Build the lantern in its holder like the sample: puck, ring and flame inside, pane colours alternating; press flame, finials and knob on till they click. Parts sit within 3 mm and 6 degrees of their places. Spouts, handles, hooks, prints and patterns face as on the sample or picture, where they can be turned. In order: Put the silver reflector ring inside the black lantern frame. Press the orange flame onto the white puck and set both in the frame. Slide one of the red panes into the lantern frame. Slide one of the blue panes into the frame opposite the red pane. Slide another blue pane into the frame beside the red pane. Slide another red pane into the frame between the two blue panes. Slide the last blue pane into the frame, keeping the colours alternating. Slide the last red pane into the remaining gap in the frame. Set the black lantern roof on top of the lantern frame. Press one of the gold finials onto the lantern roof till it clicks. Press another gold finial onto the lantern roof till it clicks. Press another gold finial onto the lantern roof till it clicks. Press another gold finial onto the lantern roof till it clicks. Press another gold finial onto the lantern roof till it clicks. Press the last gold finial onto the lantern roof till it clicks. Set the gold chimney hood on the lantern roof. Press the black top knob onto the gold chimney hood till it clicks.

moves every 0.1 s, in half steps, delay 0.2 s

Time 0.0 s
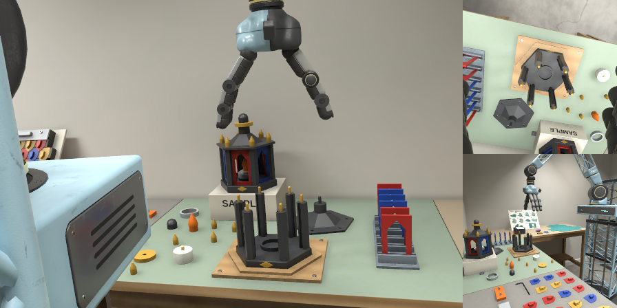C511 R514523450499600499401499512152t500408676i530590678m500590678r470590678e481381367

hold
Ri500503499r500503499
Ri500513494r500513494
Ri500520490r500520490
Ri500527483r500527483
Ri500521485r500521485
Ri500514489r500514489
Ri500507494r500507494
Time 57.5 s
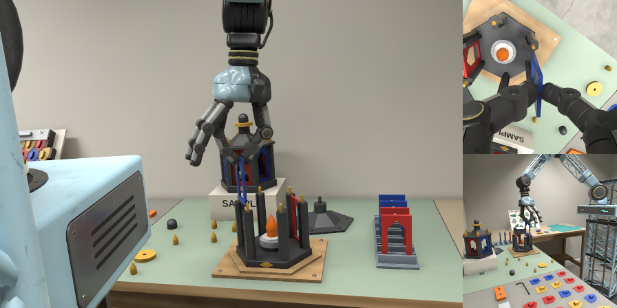C511 R497546470487599497404487476000t500487675i530595676m500510678r470595676e505402384

R501514498
R501508498
hold
hold
hold
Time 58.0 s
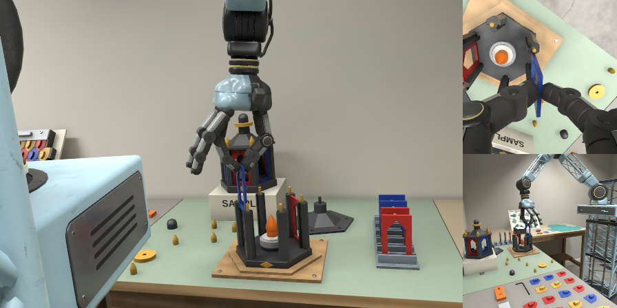C511 R497550470488599497404487476000t500487675i530595676m500510678r470595676e506404386

R500512500
R500526500
R500548500
R500564500
R500576500
R500574500
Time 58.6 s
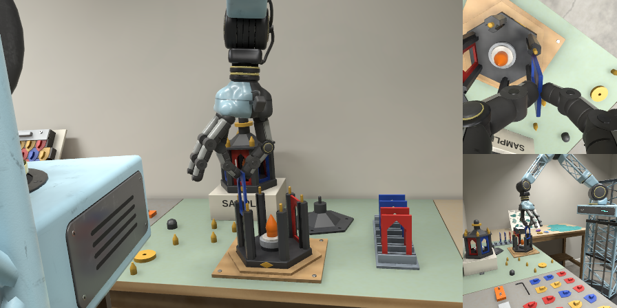C511 R497554470488599497404487476000t500487675i530595676m500510678r470595676e507406388

R500562500
R500546500
R497530501
R498522499
R500512500
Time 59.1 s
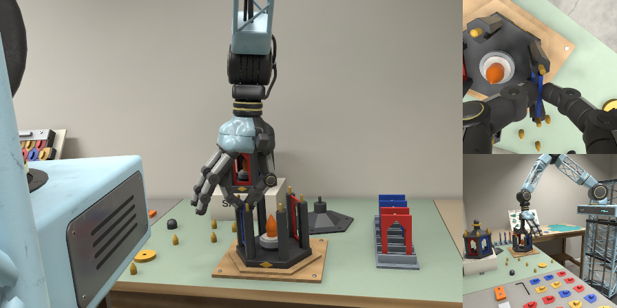C511 R497571470487599496404487476000t500487675i530595676m500510678r470595676e510415396

hold
hold
R500498500
R500484500
R500458500
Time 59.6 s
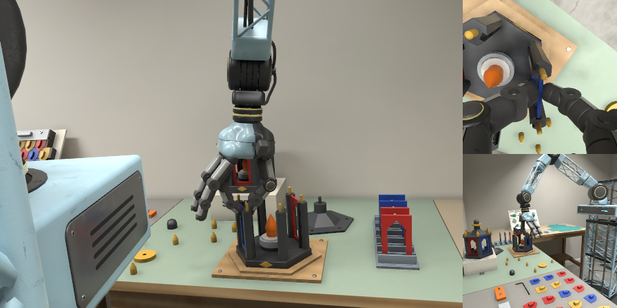C511 R497573470488599497404487476000t500488675i530595676m500510678r470595676e510416397

R500430500
R501408498
R500400500
R500404500
R498418499e491464460
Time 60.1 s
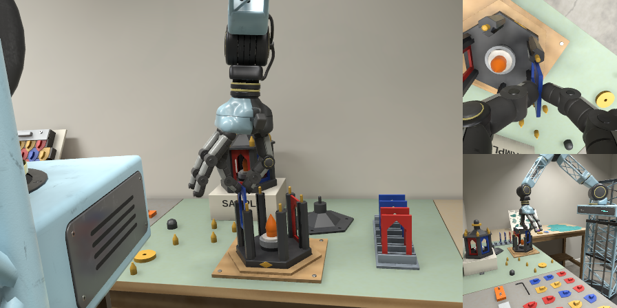C511 R497558470488599497404488476000t500487675i530595676m500510678r470595676e508409391

R498442499e495478473
R503466499e497488484
R500486500499502502500e498494495
R500494500
hold
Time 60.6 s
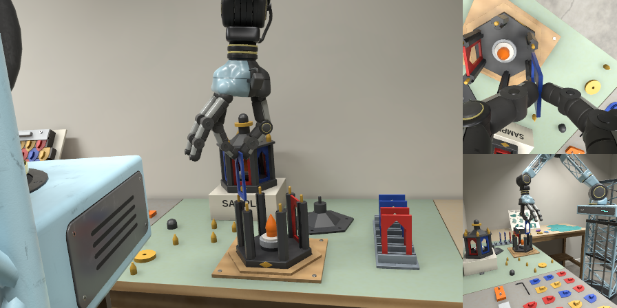C511 R497542470488599497404487476000t500487675i530595676m500510678r470595676e505401383

hold
hold
R499508502
R499514502498500499500
R499520502
R499520502
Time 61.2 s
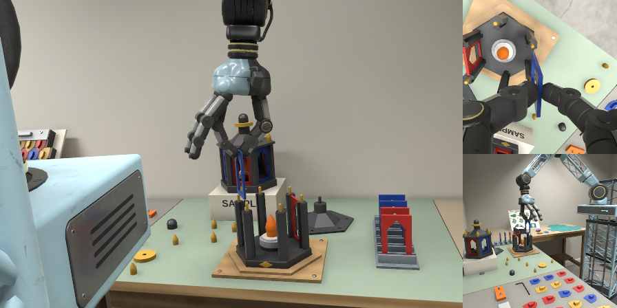C511 R497542470487599497404487477000t500487675i530595676m500510678r470595676e505401383

R498520499
R498520499
R499518502
R500516500
hold
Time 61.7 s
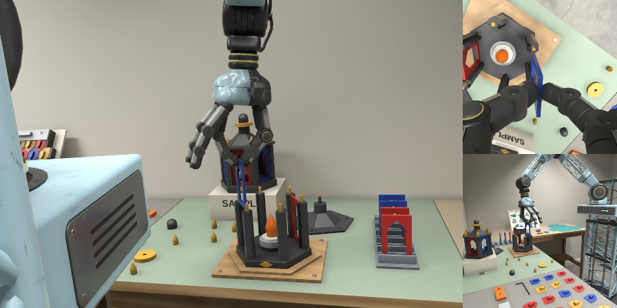C511 R497548471487599496404487477000t500487675i530595676m500510678r470595676e506403386

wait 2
R500500500
hold
R500506500
R500516500
R500536500
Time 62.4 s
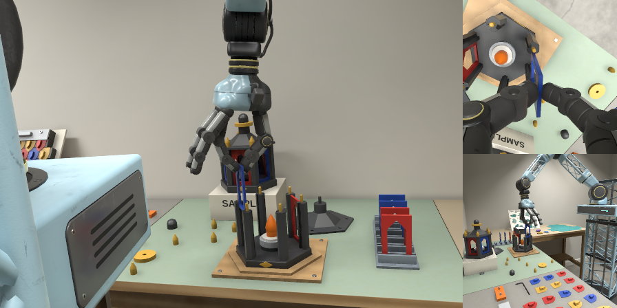C511 R497550471487599496404487477000t500487675i530595676m500510678r470595676e506404387

R500558500
R500572500
R499576502
R500568500
R500554500
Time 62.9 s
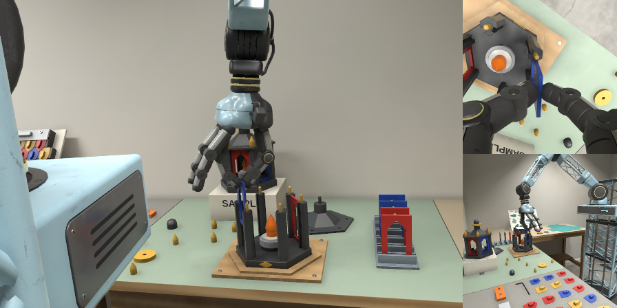C511 R497560471487599496404487477000t500487675i530595676m500510678r470595676e509410392

R499538502
R499526502
R499516502
hold
hold
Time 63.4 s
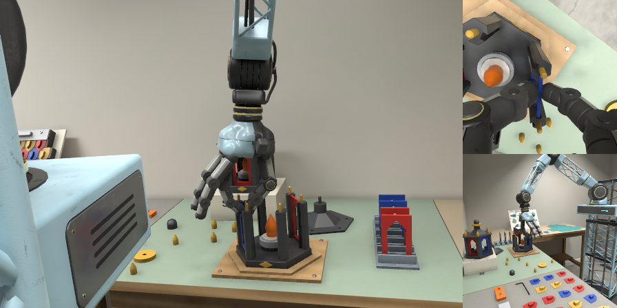C511 R497573471487599496404487477000t500487675i530595676m500510678r470595676e511417397

R497498501
R497484501
R499460502
R500430500
R500406500
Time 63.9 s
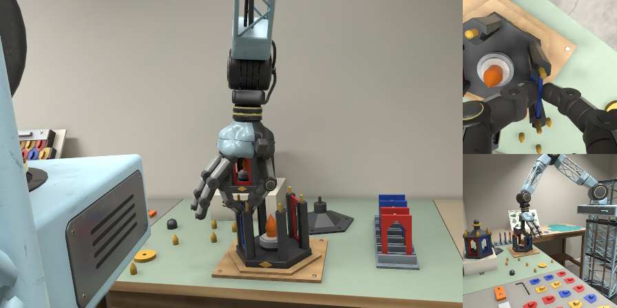C511 R497572471487599496404487477000t500487675i530595676m500510678r470595676e511416397

R499396502
R500402500
R500416500
R500442500
R500464500500502500500
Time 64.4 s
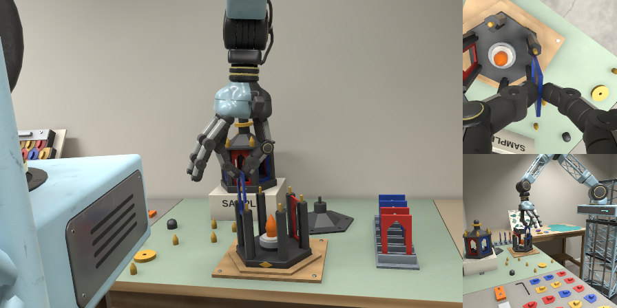C511 R497551471488599496404487477000t500487675i530595676m500510678r470595676e506405387

R498484499
hold
hold
hold
R500508500499500502500
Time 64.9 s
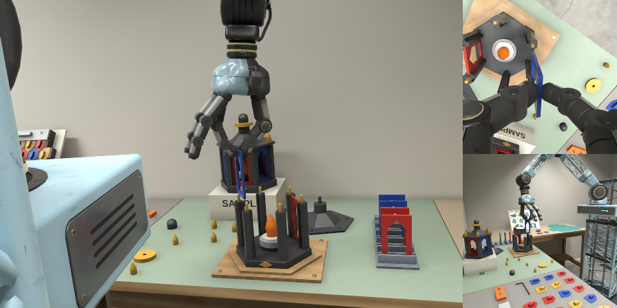C511 R497542471488599497403487478000t500487675i530595676m500510678r470595676e504400383

R501514498
R503520499
R502520501
R500520500
R498520499
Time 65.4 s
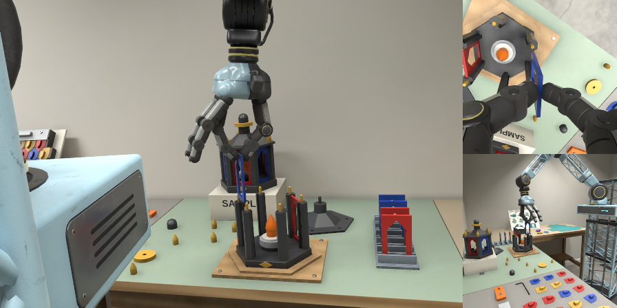C511 R497544471487599496403486478000t500487675i530595676m500510678r470595676e505402384

R500518500
R500514500
R500508500
hold
R500500500
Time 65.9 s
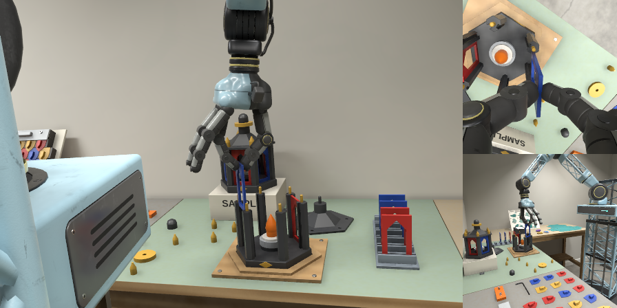C511 R497549471487599496403486478000t500487675i530595676m500510678r470595676e506404386

hold
hold
R500512500
R500526500
R500548500
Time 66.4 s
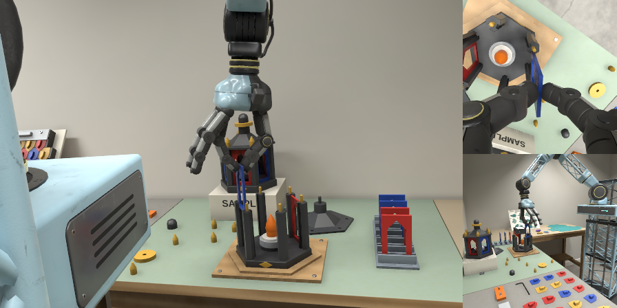C511 R497550471487599496403486478000t500487675i530595676m500510678r470595676e506404386

R500564500
R500576500
R500576500
R500562500
R500544500
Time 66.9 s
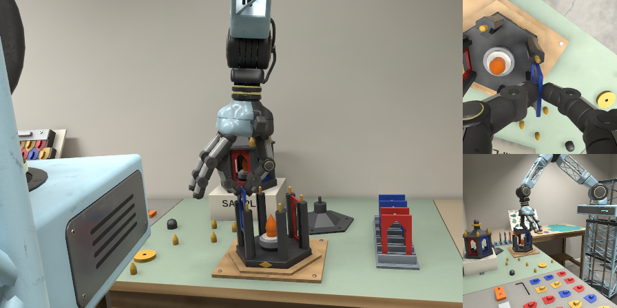C511 R497564471487599496403486478000t500487675i530595676m500510678r470595676e509411392

R499530502
R499522502
hold
hold
R497498501
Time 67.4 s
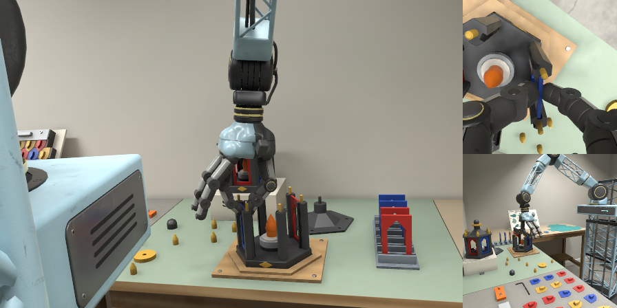C511 R497573471487599496403486478000t500488675i530595676m500510678r470595676e511417397

R498484499
R499460502
R499432502
R500408500
R500396500
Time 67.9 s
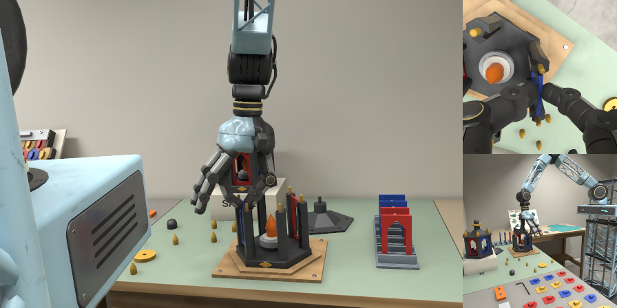C511 R497568471487599496403486478000t500487675i530595676m500510678r470595676e510415396

R500400500
R500416500
R500442500
R500464500
R498484499500500500500
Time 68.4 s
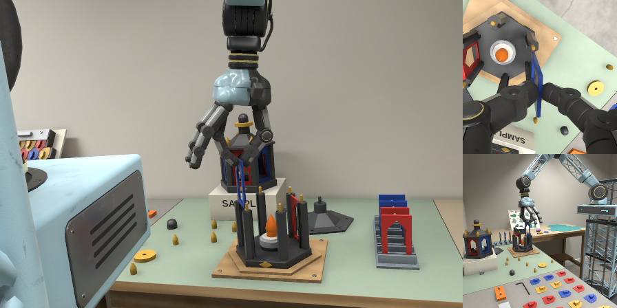C511 R497545471487599497403487478000t500487675i530595676m500510678r470595676e506403385

hold
hold
hold
R500506500
R500514500
R500520500498502499500
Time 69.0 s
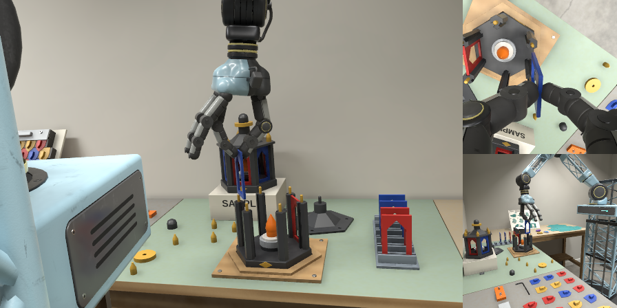C511 R497542471487599497403487478000t500487675i530595676m500510678r470595676e504400383

R500520500
R500520500
R501520498
R501518498
R500514500
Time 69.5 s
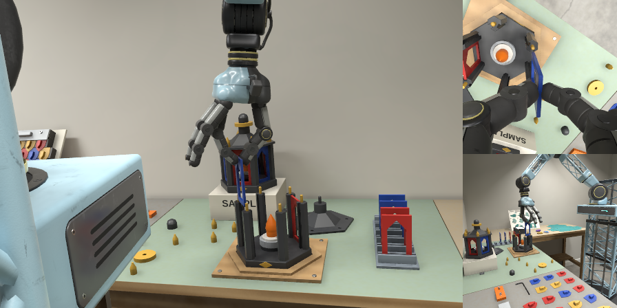C511 R497546471487599496403487479000t500487675i530595676m500510678r470595676e505402385

R500508500
hold
hold
hold
R500512500
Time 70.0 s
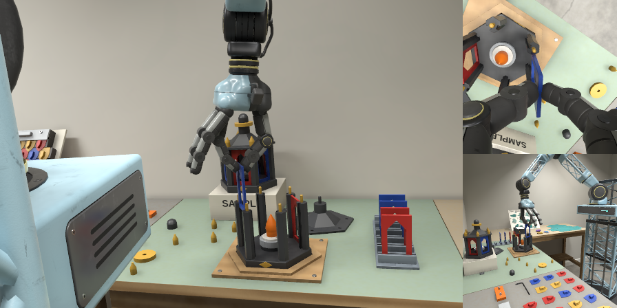C511 R497550471487599496403487479000t500487675i530595676m500510678r470595676e506404387

R500526500
R500548500
R500564500
R500576500
R500574500
R500562500
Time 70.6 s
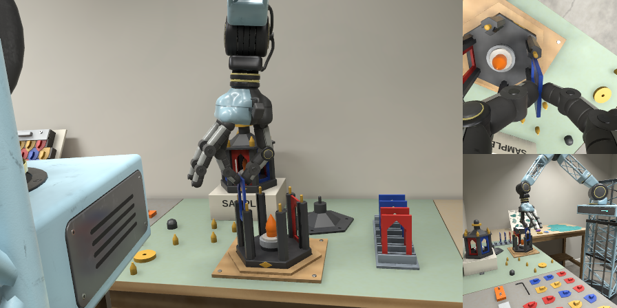C511 R497558471487599496403487479000t500487675i530595676m500510678r470595676e508408391

R500546500
R499532502
R500520500
R500510500
R500508500
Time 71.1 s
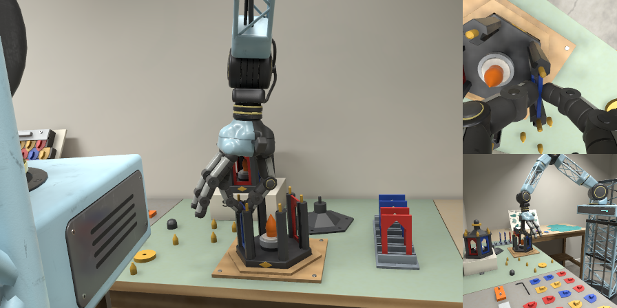C511 R497573471487599496403487479000t500487675i530595676m500510678r470595676e510417397

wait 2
Rt500505498m500490496
Rt500499500m500499500
Rm500501500
Rt500499500
Rt500499500
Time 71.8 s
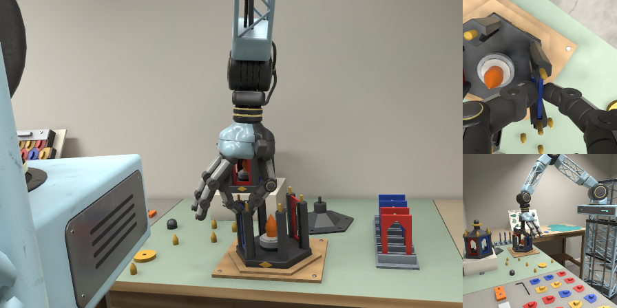C511 R497573471487599496403487479001t500487675i530595676m500511678r470595676e510417398

Rt500499500m500501500
Rt500496500m500504500
Rt500495500
Rt500497500i500505497m500503500r500505497
Ri500516491m500502500r500516491
Ri500517491r500517491
